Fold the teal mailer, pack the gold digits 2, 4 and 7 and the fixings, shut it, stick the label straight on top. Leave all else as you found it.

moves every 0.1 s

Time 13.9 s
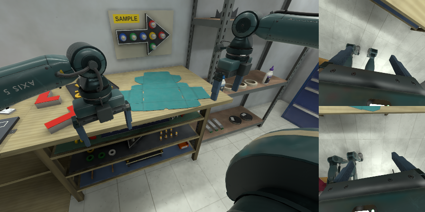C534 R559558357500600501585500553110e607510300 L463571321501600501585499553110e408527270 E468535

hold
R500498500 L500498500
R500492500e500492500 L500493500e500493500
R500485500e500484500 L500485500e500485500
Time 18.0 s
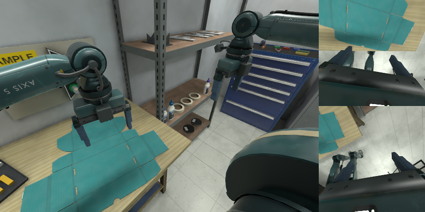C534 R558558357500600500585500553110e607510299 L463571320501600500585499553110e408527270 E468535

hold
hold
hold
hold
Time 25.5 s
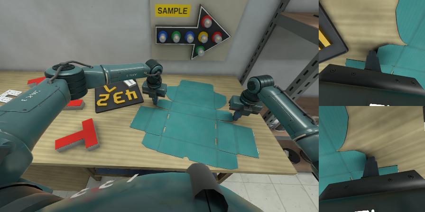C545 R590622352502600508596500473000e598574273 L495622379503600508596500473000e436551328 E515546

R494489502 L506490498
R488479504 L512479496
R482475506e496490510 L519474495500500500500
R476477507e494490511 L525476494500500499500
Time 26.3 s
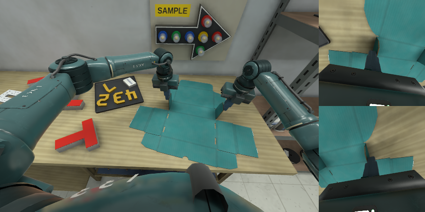C545 R573609357487598513595516473000e595571279 L512609374518598504595484473000e441547329 E515546

R474506507505500519500 L526505493495500481500
R475512507505500518500 L525512494495500481500
R478517506504500513500 L521517495497500486500
R482520505502500508500 L518519495498500492500
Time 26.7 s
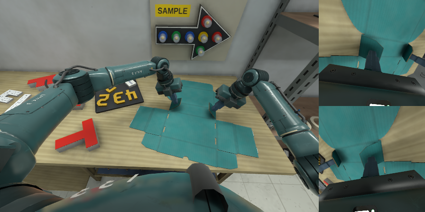C545 R563614360465592519589539475000e592577276 L522614372540592498589461475000e440555328 E515546

R486519503 L514519496
R491517502 L509516498
R496510501 L504510499
hold
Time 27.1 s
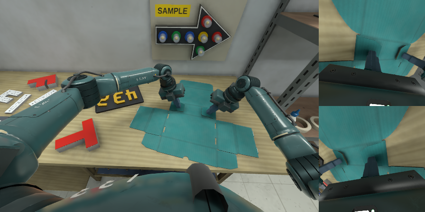C545 R560620361463591519588540475000e589580276 L526620371541591497588459475000e444558327 E515546

R500500500501500500500
R501497500500500499500 L499497500
R507481498498500494500 L493480502502500506500
R514463496497500488500 L486463504503500512500
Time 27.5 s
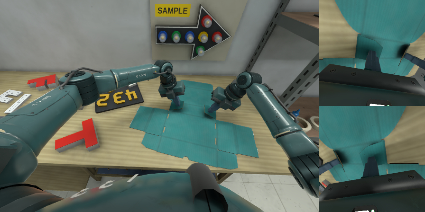C545 R562614360469593518590535475000e590578277 L524614371536593499590465474000e443556327 E515546

R517457492497500486500 L481457501504500514500
R516464486496500487500 L478464495504500513500
R513479472496500489500 L473480483503500511500
R512495458497500491500 L469495471502500509500
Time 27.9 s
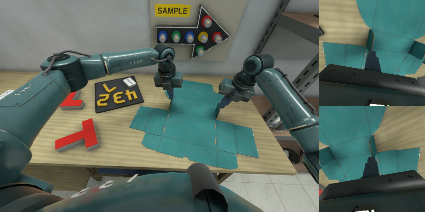C545 R567602353485598513595518473000e595572278 L515602368520598504595482473000e438545329 E515546

R512506451498500493500e530508469 L466505464501500508500
R511509452498500494500e534501466 L466508463501500506500
R511514452498500496500e534496465 L467513464501500505500
R511517452498500497500e530498462 L467516465501500504500
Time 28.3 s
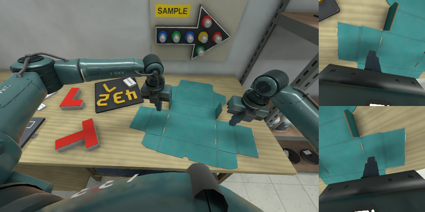C545 R573606330496599511596507473000e608574263 L499606351510599507596492473000e422545327 E515546

R511518453498500497500 L467517466500500504500
R511518453498500497500 L466518465500500503500
R511517454499500497500 L467517465500500503500
R511517455499500497500 L468517467500500503500
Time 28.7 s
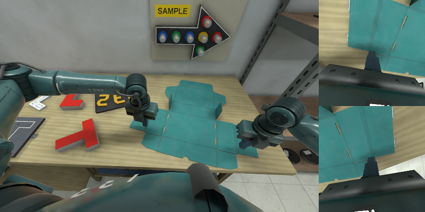C545 R577614310501600510596502472000e618575246 L484614336505600508596497473000e409547321 E515546

R509517462 L474517473500500503500
R506517472499500499500 L480517479500500503500
R504519485499500499500 L489519488
R501520495 L496520496
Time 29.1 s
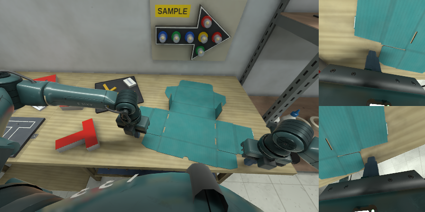C544 R580622300503600509596500472000e621573234 L476622329502600508596500473000e402549316 E515546

R501514499 L500513500
hold
L500503500
hold
R500503500 L501503500
R497501501 L503500499e503497503
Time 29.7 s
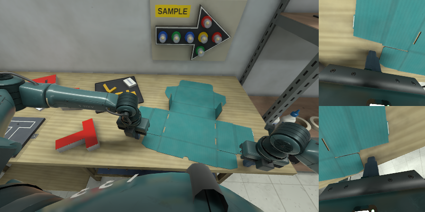C544 R580623300502600509596500473000e621574234 L477623329502600508596500473000e402551316 E515546

R493498503499499500500 L506498498
R490499504 L509499498
R491500504 L509499498
R492500503 L509500498
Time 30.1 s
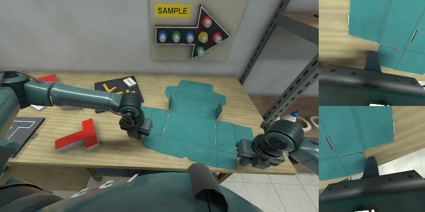C545 R577623301502600508596500473000e620576236 L479623328502600508596500473000e405550318 E515546

R493500502 L508500499
R495500501
hold
L502500499500500499500
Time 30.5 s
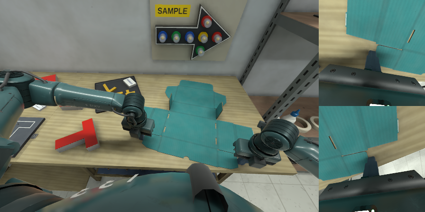C545 R575623301503600508596499473000e619577238 L481623328502600508596501473000e407551319 E515546

hold
R497499501 L502499499500500499500
R497496501 L503496500
R497491502 L504491500
R494484502 L506484499
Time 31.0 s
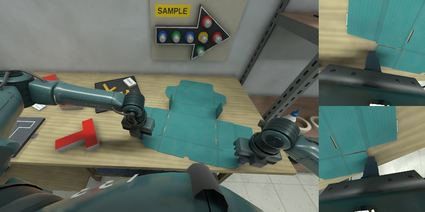C545 R575621302503600508596499473000e619577238 L481621328502600509596501474000e407550319 E515546

R491480502 L508480498
R487479503 L512479496
R486482504 L513482496
R496498501 L504498499
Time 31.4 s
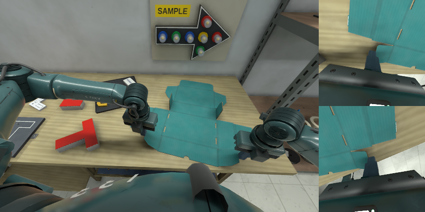C544 R572613303504600508596499473000e618576244 L484613327501600509596501474000e409547321 E515546

R507516498 L493516502
R510526497 L490526502
R507526498 L492526501
R504517499 L496516500
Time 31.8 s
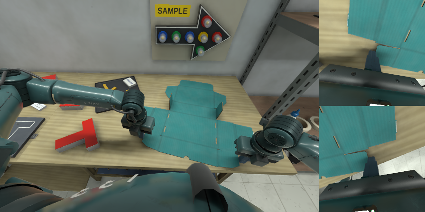C545 R575620302503600508596499473000e619576238 L481620328502600509596500473000e406550319 E515546

hold
hold
hold
R493489502 L506490499
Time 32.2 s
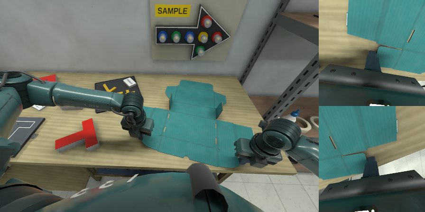C545 R575622301502600508596500473000e619577237 L481623328503600508596500473000e406551318 E515546

R487479504 L513479498
R482475506 L519474497
R476477507e495495525 L524476494
R471482508502499506500e496493522 L529482493499500494500
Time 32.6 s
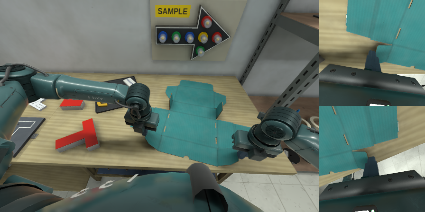C544 R570612304504600508596499473000e617576246 L487612327501600509596501474000e411547322 E515546

R468489509503499511500e496499512 L533489492497500489500
R470496508504500515500e496506501 L531496492496500485500
R472499507505500518500e498508492 L528499492496500482500
R473505507505500519500 L525506493495500481500
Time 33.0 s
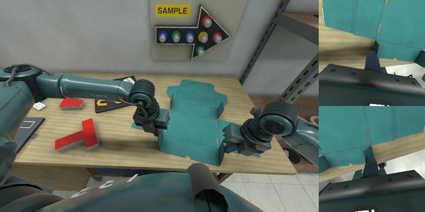C545 R557609307483598514595520474000e616577247 L499609323521598503594480474000e412550322 E515546

R475511507505500518500 L524511494495500482500
R479517506504500514500 L522517494496500486500
R482519504502500508500 L518520495498500492500
R486519503 L513519496
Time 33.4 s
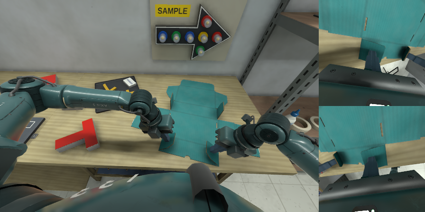C544 R547616309464591519588540476000e613582243 L509616320540591498588460476000e411557320 E515546

R491516503500500501500 L509516498500500499500
R496510501 L504509499
L501503500
hold
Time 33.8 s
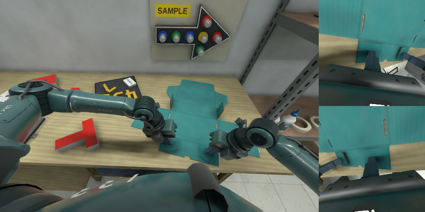C545 R545620310463591519588541476000e612584242 L511620320541591498588459476000e413559320 E515546

R502497499500500499500 L499498500
R507481498499500494500 L494483502501500505500e502485506
R514465497497500489540 L488467503503500511500
R516458498496500486540 L486459503504500513500
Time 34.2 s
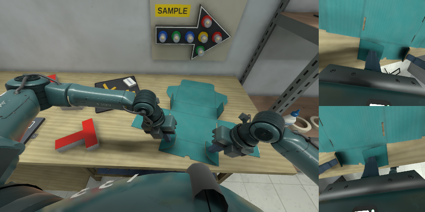C545 R547614309469593518590535475000e613581246 L509615320537593499590464475000e414554322 E515546

R516462502496500485540 L485461501503500514500
R513477516496500485540e496476537 L483475490501500515500
R511492529497500484540e494471540 L482490477498501515500
R512502536498500486540e492474535 L481499470497501515500
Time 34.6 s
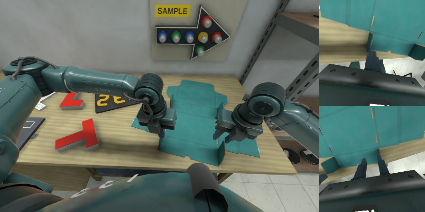C544 R553602314490599512596513474031e611571262 L502602317516599502595485474000e419545325 E515546

R514507538498500490540e490484526 L482500470497501515500
R517513538499500495540 L489500481498500509500
R519518537500500498540 L497500494499500503500
R517522531501500499540
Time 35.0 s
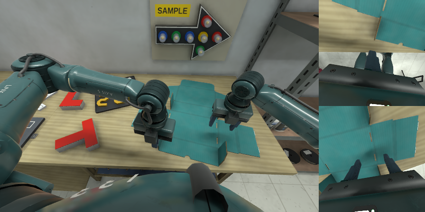C545 R561607332503600509596500473071e607567271 L496602308500600499596500473000e423544327 E515546

R512523524501500500539
R507525513 L500500500
R503526505
R500517500
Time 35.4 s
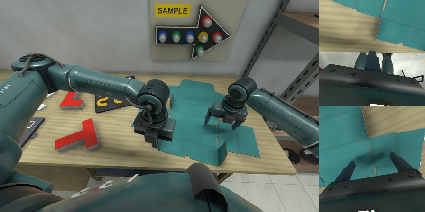C545 R565617338503599510596500473107e605570271 L496602308500600498596500473000e423544327 E515546

hold
R500500500
hold
R500502500 L500502500
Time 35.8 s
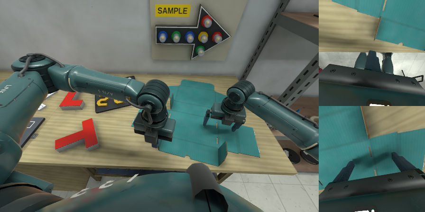C545 R565619338503599510596500473110e605570271 L496602308500600498596500473000e423544327 E515546

R502507500 L502512501
R504512500 L503523502
R504515500 L503528502
R502515500 L504526503
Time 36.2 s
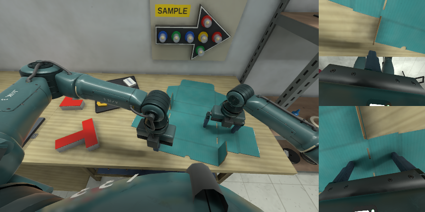C544 R566622339503599510596500473110e605571270 L497610308500600498596500473000e424548327 E515546

R501514500 L504514508
L505501514
L505490516
L504484516
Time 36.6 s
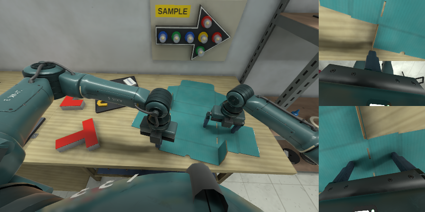C544 R566622339503599510596500473110e605572270 L499611314500600498596500473000e425549327 E515546

L505483520
L507484524
L508488527
L508492528
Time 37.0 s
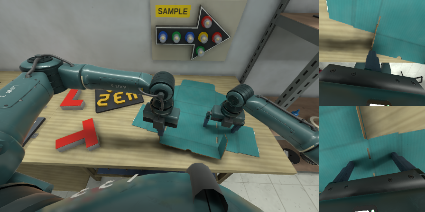C544 R566622339503599511596500472110e605572271 L501605321500600498596500473000e427545328 E515546

L508498527
R501514499499499500500 L507503525
L506506523
L505509519
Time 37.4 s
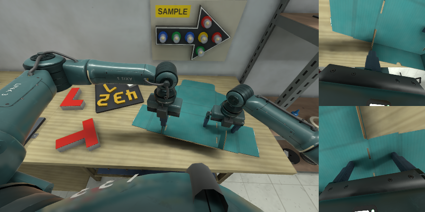C544 R566622340503599511596500472110e605572271 L505603332500600499596500473000e429544329 E515546

L502509512
hold
hold
L499509501
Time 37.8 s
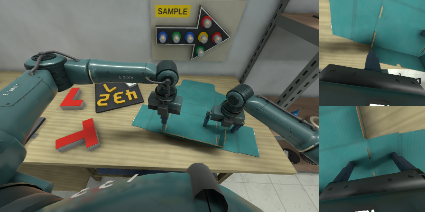C544 R566622340503599511596500472110e605572271 L505603334500600499596499473000e430544329 E515546

L500509502
L501511507499501501500
R501512499500499500500 L503513513499502501500
R501503499503500499500 L504515516498502501500
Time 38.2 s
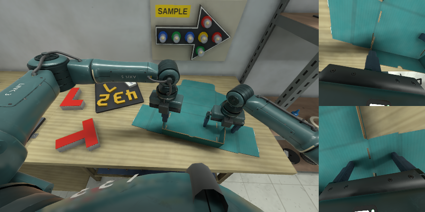C544 R566622339503599512596500472110e605572270 L506604338500600500596500472000e431544329 E515546

R500493499507501498500 L504515514
R500490497511501497500 L501511507
R499492496514500496500e512498487
R499497496514500496500
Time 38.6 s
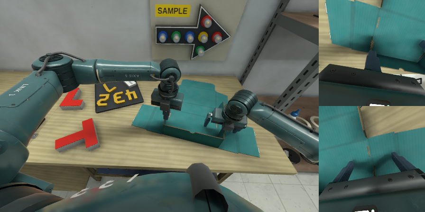C544 R566619337509596528596500471110e608572266 L507605341500600499596500471000e433545329 E515546

R498498497514500496500
R498499496514500496500
R499500497513500496500
R501506503508500498500
